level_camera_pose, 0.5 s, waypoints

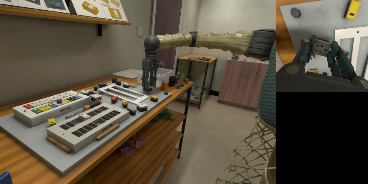R 79 281 928, 1 100 0, -82 0 -57, 41. Base. Camera 1138, 2 34 94, 100 -5 0
R520570482501600500418500443041 B500500500

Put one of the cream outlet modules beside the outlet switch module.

R507563464501600500407501463032
